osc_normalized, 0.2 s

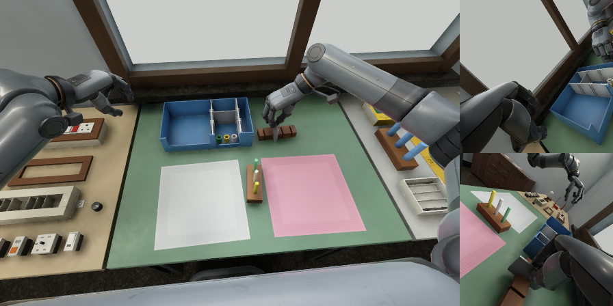R 583 -200 845, -1 8 -100, -9 99 8, 0, tips 17 39 124, 24 54 125, 6 54 124, -13 40 66. L 564 237 982, 29 -16 -94, -83 44 -33, 30, tips 17 -23 124, 26 -70 125, 6 -70 124, -13 -41 67. Base. Camera 122 -7 1362, 56 -5 -83, -9 -100 0

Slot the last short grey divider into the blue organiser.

[0.000, -0.001, 0.177, -0.001, 0.002, -0.028, 1.00, 0.000, 0.033, -0.020, 0.000, -0.019, -0.010, 0.000, -0.013, -0.008, 0.000, 0.000, -0.007, 0.000, 0.000, 0.000, 0.000, 0.000, 0.000, 0.37, 0.000, 0.000, 0.000, 0.000, 0.000, 0.000, 0.000, 0.000, 0.000, 0.000, 0.000, 0.000, 0.000, 0.000, 0.000]
